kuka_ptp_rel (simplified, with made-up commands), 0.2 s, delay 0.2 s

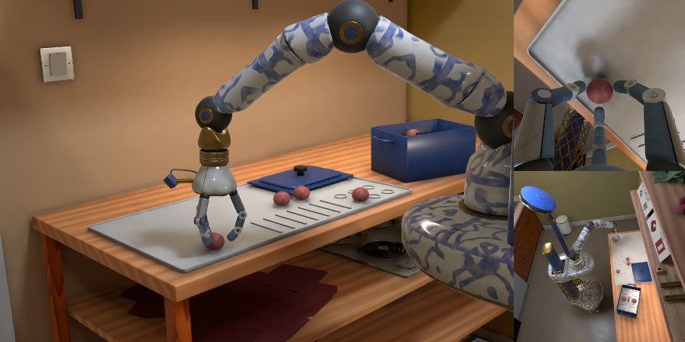R joints -47 51 -15 78 20 52 95, 501 359 38, -1 7 -100, 35 -93 -7, 48, tips 0 -31 147, 28 16 146, -28 16 146. Torso joints 578. Base. Camera -550 1172 505, 72 -65 -25, -67 -74 -4

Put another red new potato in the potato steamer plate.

PTP_REL {A1 0.06, A2 -0.03, A3 0.02, A4 0.15, A5 0.01, A6 -0.12, A7 -0.10}
GRIP(35.5)
SET_thumb({thumb_x 0.0, thumb_y 3.0, thumb_z 0.0})
SET_index({index_x 0.8, index_y -0.1, index_z 0.0})
SET_middle({middle_x 1.4, middle_y -0.7, middle_z 0.0})
